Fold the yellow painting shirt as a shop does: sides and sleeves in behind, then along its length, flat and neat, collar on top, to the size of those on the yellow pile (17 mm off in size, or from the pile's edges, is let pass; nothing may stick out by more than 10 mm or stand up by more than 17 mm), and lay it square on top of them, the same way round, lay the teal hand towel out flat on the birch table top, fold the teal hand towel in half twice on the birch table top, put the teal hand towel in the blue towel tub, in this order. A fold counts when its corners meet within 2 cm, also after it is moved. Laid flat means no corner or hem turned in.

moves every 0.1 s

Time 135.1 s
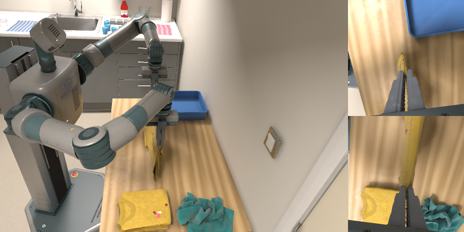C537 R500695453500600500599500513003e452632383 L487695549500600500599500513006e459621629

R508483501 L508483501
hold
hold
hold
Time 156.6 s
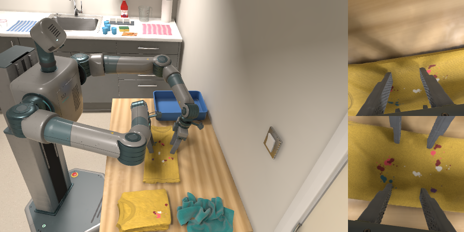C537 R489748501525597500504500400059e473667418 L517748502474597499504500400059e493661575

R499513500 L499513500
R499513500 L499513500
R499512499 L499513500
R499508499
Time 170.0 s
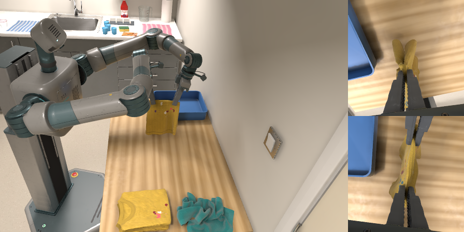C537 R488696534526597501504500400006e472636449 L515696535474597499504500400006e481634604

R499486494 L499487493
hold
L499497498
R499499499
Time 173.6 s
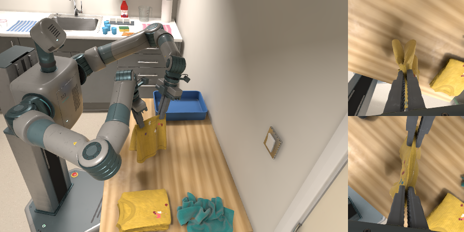C537 R476688473519597517566500425006e455644382 L497688490481597483566500425006e483621583

R492498455499486500500 L481497466499485500500
R493497455499486500500 L480497465500486500500
R492497455500485500500 L480497465500486500500
R493498455500485500500 L480498464500486500500
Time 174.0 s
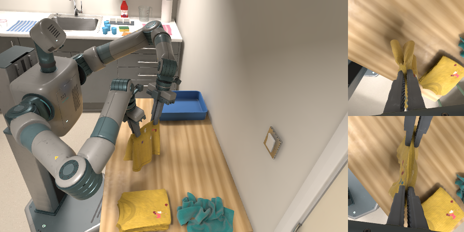C537 R474687457516597520578500438006e444648368 L490687478484597480578500438006e482616575

R492498456500486500500 L480498465499486500500
R492498457499486500500 L480498466499485500500
R492498459499486500500 L480498467499485500500e494485472
R492499460499485501500 L480498468500485500500
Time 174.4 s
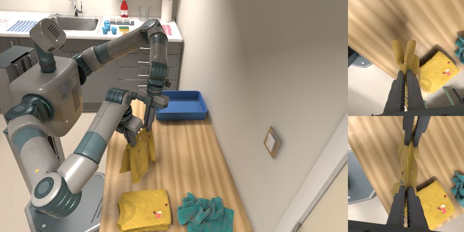C537 R471687442513597522588500452006e432653356 L483687466488597478588500452006e480611566

R492499462500485501500 L481499468500486500500
R492499464500485500500 L481499469500486500500
R492498466500486500500e472506482 L482499471499486500500
R491499468499488500500 L482499473499488500500
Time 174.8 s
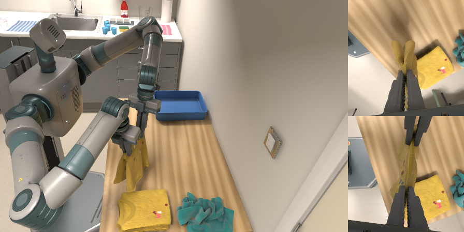C537 R468687429508597525595500468006e421656349 L477687455491597476595500468006e477605556

R492499470499490500500 L483499474499490500500
R492499471499491500500 L483499474500491500500
R492499471499492500500 L484499474500492499500
R492499471500492500500 L483499474500492499500
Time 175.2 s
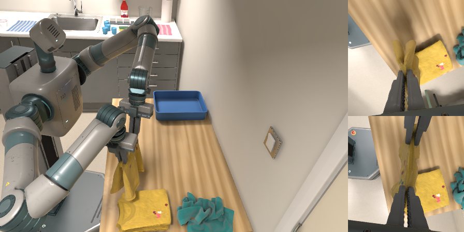C537 R466687418505597525598500479006e412658345 L471687446494597476598500478006e473601546

R491500472500492500500 L483500475499492500500
R491500473500492500500 L483499475499492500500e488492472
R492500474499492500500 L484500476499492500500
R492499474499492500500 L484500476500492500500
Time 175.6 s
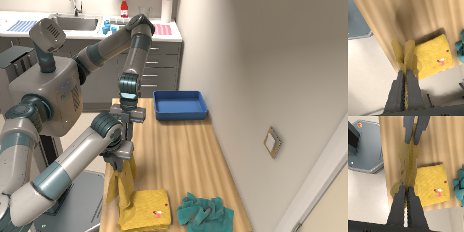C537 R463687408503597526599500488006e404659342 L465687436497597475599500488006e469598537

R492500475499492500500 L484500477500492500500
R491500476500492500500 L484500477500492500500
R491500477500492500500 L484500477499492500500
R491500478499492500500 L484500478499492500500
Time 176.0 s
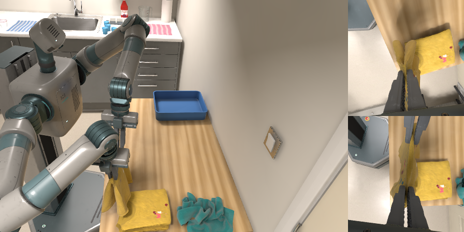C537 R460688400501596526600500498006e398660340 L460688428499597474600500497006e464596528

R491500479499492500500 L484500479500492500500
R491500479499492500500 L485500479500492500500
R491500480500492500500 L484501479500492500500
R491501481500492500500 L484501479499492499500
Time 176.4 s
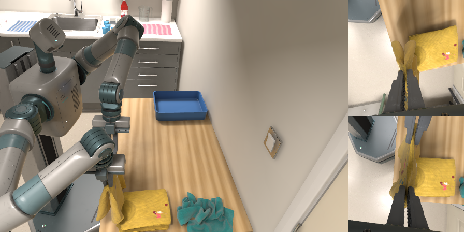C537 R457688392498597526600500507006e393661338 L455688420501597475600500507006e458595519

R492501484500492500500 L485501481499492499500
R494500490 L489500488500494500500
R497499496499497500500
R499499500
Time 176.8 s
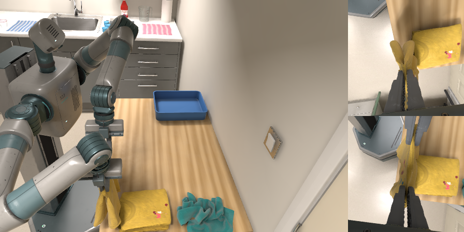C537 R455689388497597526599500513006e390662338 L451688416503597475599500513006e454594513

hold
R499499501
hold
hold
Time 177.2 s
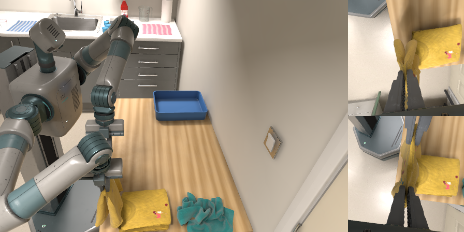C537 R455689388496597525599500513006e390662338 L451688416503597475599500513006e454594513

hold
R499499503 L499499503
hold
hold
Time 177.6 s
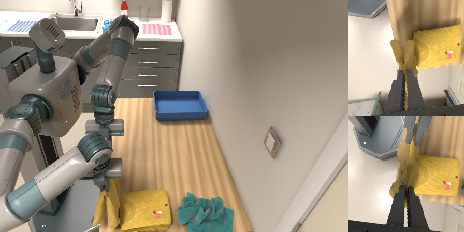C537 R455689389496597525599500513006e390662338 L451689416503597475599500513006e454594514

hold
hold
hold
hold
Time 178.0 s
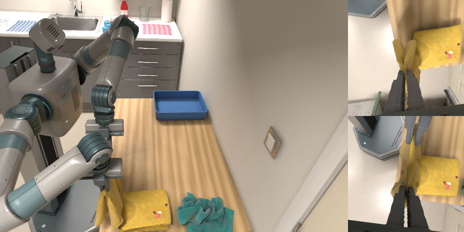C537 R455689389496597525599500513006e390662338 L451689416503597475599500513006e454594514

hold
hold
hold
hold
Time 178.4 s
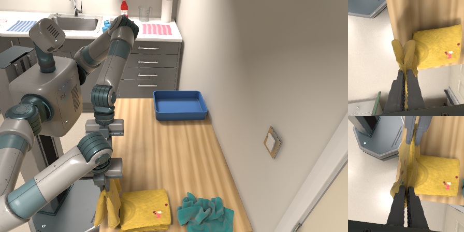C537 R455689389496597525599500513006e390662338 L451688416503597475599500513006e454594514

hold
hold
hold
hold
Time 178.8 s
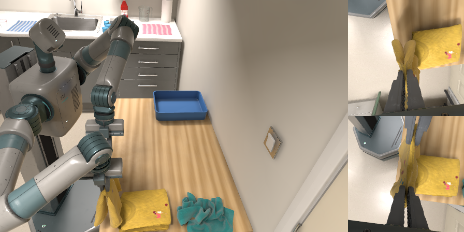C537 R455689389496597525599500513006e390662338 L451689416503597475599500513006e454594514

hold
hold
hold
hold
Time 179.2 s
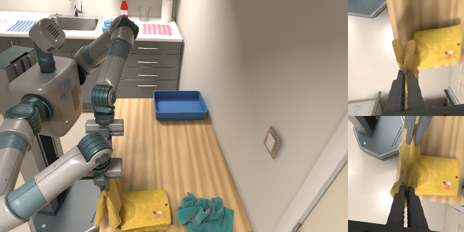C537 R455689389496597525599500513006e390662338 L451689416503597475599500513006e454594514

hold
hold
hold
hold
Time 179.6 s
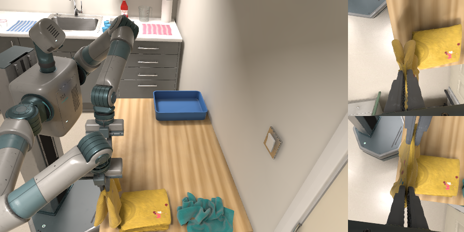C537 R455689389496597525599500513006e390662338 L451689416503597475599500513006e454594514

hold
hold
R501502506 L501503506
R503507510 L503507511
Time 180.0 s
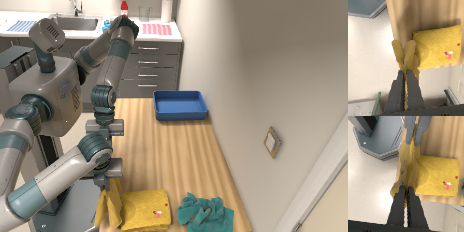C537 R455689390496597525599500513006e390662338 L452689417503597475599500513006e454594514

R505511513 L505511513e504501505
R507512512e505501502 L507512513
R508511510e506502501 L508512511
R509511508 L508511508
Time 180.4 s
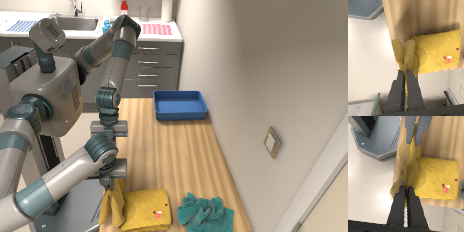C537 R458694393496597525599500513006e393662338 L454694421503597475599500513006e456594516

R510512506 L510512506
R511512504 L511512504
R512512502 L513513502
R513512502 L513512502
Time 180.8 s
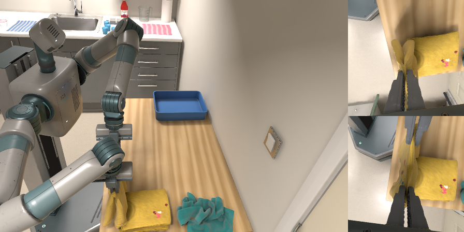C537 R462698394496597525599500513006e396664339 L459698421503597475599500513006e458597516

R514512502500500499500 L514512502
R515512502 L514512502
R515512501 L515512502
R515512500 L515512501
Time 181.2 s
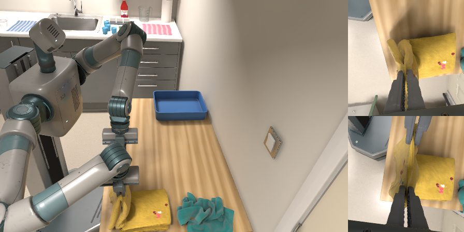C537 R468703394497597526599500513006e399666340 L464703422503597475599500513006e461601516

R515511500 L516512500
R516511500 L515512500
R516511499 L516512500
R516512499 L517511500
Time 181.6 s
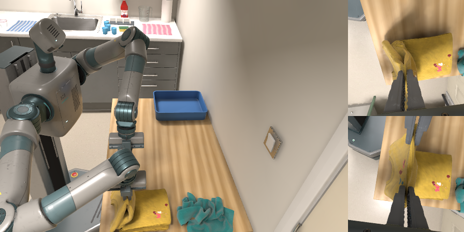C537 R474707393497597526599500513006e403668341 L470707421503597475599500513006e465605515

R517511500 L517511500
R517511500 L517512500
R517512500 L517512500
R517512501 L517512501
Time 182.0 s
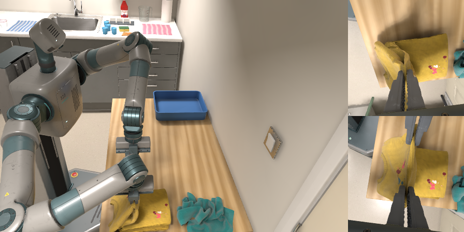C537 R480712393497597526599500513006e407670343 L476712420503597475599500513006e468610515

R518513502499500501500 L517512502499500501500
R518513503499500503500 L517513503499500503500
R518513503499500505500 L518514503499500505500
R518514503499500506500e525503513 L519515504499499506500
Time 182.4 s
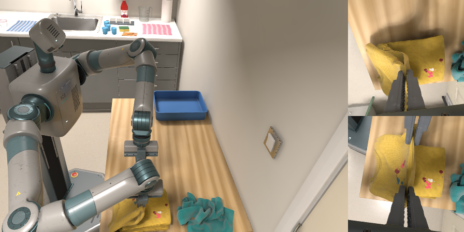C537 R486717393492596525599504513006e414672346 L483717421499597474599505513006e473617516

R519514503499500505500 L519514504499499506500
R519514504499499505500 L519514504499500505500
R518514504498500505500 L518514504499500505500
R517514504498500505500 L518514504499500505500
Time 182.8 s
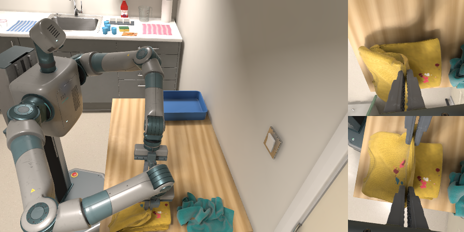C537 R493722394486596524599511513006e422673350 L489722421492596474598512513006e478627518

R517513503498500505500 L517514504499500505500
R516513503499500505500 L516513503499500505500
R515512503499500506500e524500518 L514512503498500506500
R513512503499500506500e525495518 L513511503498499506500
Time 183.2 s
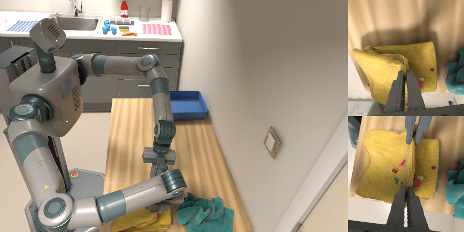C537 R499727395479595524597518513006e430675356 L495727422485595472597519513006e482636519

R512511504498500506500e525495519 L512511504499499507500
R512510503498500506500e526492520 L512511504499500506500
R511510503498500506500e526493521 L511511503499500507500
R511510502499500506500e526495522 L511511503499500506500
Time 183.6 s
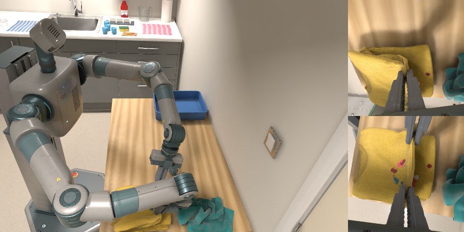C537 R504731395471593522596526513006e438672362 L500731423478593471595527513006e484645519

R510509503499500506500e525499523 L510510502499500506500
R510509502499500506500e524499524 L509509502499500506500
R509509503498500507500e525498527 L508509502499500507500
R508508502498500506500e524498526 L508509503499500507500
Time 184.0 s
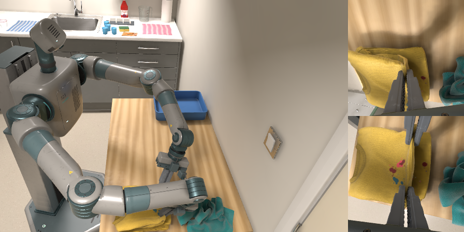C537 R507735396464591522593535512006e446671369 L503735423470591471593534512006e484653517

R505505502
R502501501499500502500
R499499501
hold
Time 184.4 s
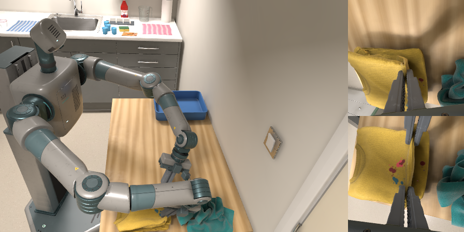C537 R508736396461590521592537512006e449670373 L504736423468590470592537512006e484657516

hold
hold
hold
R491489500501500496500 L491489500500500496500
R482479498502500491500 L482479499501500491500
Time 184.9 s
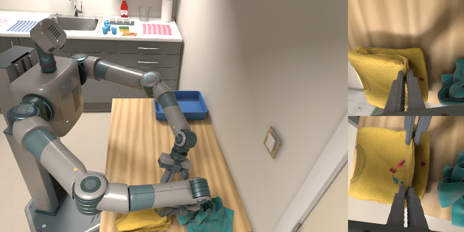C537 R507735396463590521593535512006e449670371 L504735423470591470593535512006e484656516

R475470497502500487500 L475471498502500488500
R473468497502500486500 L473469498502500487500
R474468497502500487500 L475470498502500487500e488450500
R476470498503500488500 L477470499502500487500
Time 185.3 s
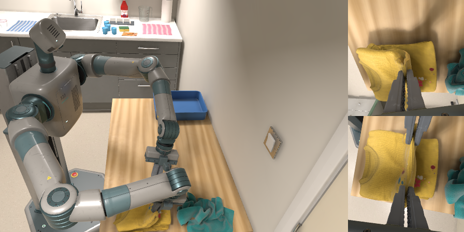C537 R499725394478595522597519513006e433666357 L495725422485595472597519513006e483638520

R477469498502500490500 L476470499501500490500
R475469498502500492500 L475469499501500492500
R474468499501499494500 L474469499501500494500
R474468500501499495500 L474468500501500494500
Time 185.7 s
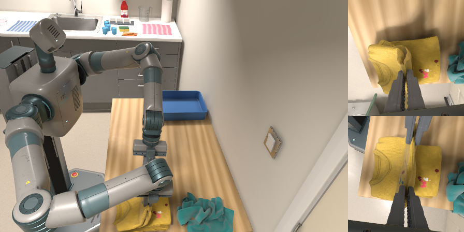C537 R490714394488596524599509513006e421663349 L487714421495596473599509513006e477622519

R475469500501500495500 L475469500501500495500
R476470501501500495500 L477469502501500495500
R479471502501500495500 L479471503501500495500
R482472504501500495500e482491492 L482472504501500495500
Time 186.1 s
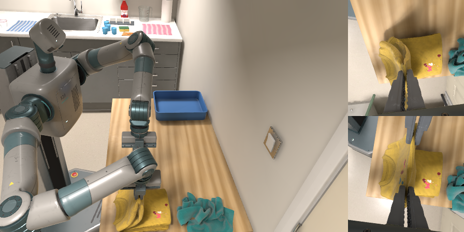C537 R483704394495597525599502513006e412660344 L479704422501597474599502513006e470611519

R485473506e488491495 L485474505
R486474507501500498500e492491497 L486474507
R487474510e496490499 L487474510
R488474513 L488475513
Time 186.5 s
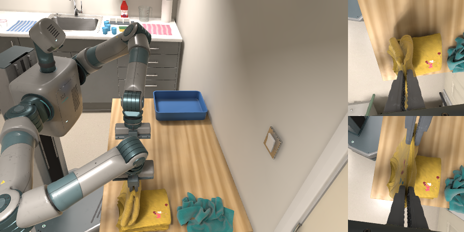C537 R478696396497597526599499513006e408656343 L474695424503597475599500513006e466603521

R488476515 L488476516
R489478517 L489479518
R490483519 L491483520e494485516
R493488522 L492488522e495487517
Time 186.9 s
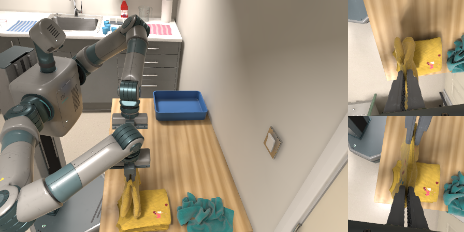C537 R475689402497597526599499513006e408653344 L471689430503597474599501513006e464597527

R494493525 L494493524e497489519
R495496528 L494497528e501492522
R495498532 L495499533e502492526
R495499537 L495499537e502492530
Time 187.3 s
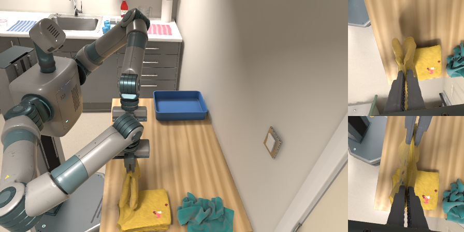C537 R474688412497597525599500513006e412651345 L470688439503597474599501513006e463592535

R494500542 L495499542e501492534
R494500545 L495499545e500492537
R494500548 L495500548e499492540
R495500550 L494501550e499494542
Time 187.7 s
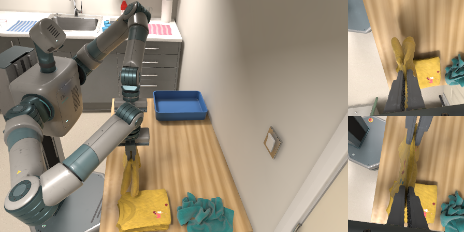C537 R472688427497597525599500513006e420650349 L469688455503597474599500513006e463589548

R495500551 L495501551e498495544
R496500552 L495500552e497496546
R496500551 L496501552e497498546
R496501551 L495501551e496500546
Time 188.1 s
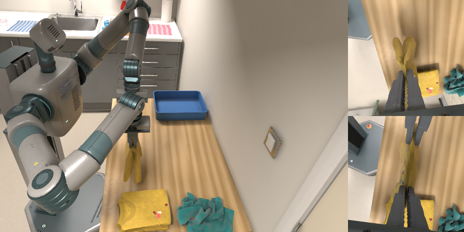C537 R472689445497597525599500513006e431647357 L468689472503597474599501513006e462587564

R496501549 L496501549e495502545
R496501546 L496501547e495503544
R497501543 L497501543e495505541
R498501539 L498502540
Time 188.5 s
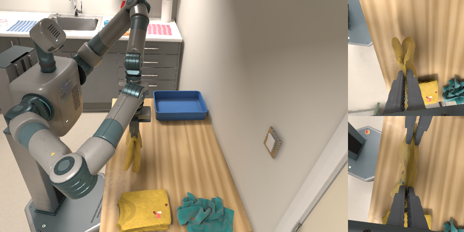C537 R471690461497597525599500513006e441644366 L468689488503597474599501513006e460587580

R499503535 L499503536
R500504532 L499504533
R500506530 L500506530501500499500
R501507529 L501508529
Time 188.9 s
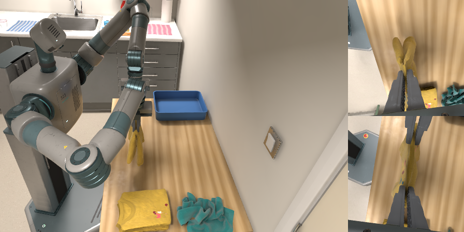C537 R472691472497597525599500513006e449643374 L468691499503597474599500513006e458589592

R501509528 L501509527
R502510526e516502522 L502510526
R503512525e514503519 L502512525
R503513524 L503513524
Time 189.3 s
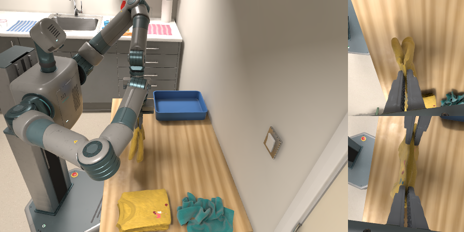C537 R473695481497597525599500513006e455644382 L469695508504597475599500513006e457593601

R503514522 L504514523
R504513520 L504513520
R503509513 L502509513
L501504506e504509508
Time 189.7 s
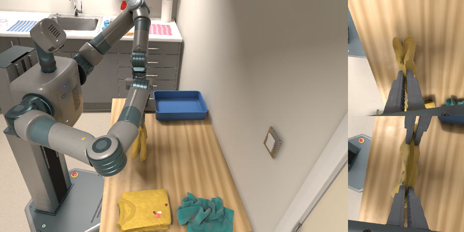C537 R475700487497597525599500513006e459646388 L471700515503597475599500513006e458597607

Le504506504
R498499499
hold
hold
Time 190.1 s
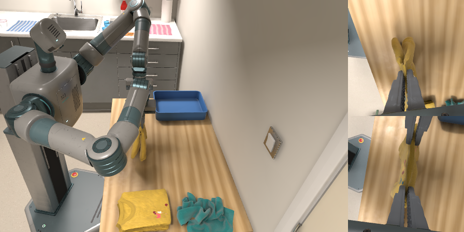C537 R475700487497597526599500513006e459646388 L471700515504597475599500513006e458598608

hold
hold
R500499499 L499500499
hold
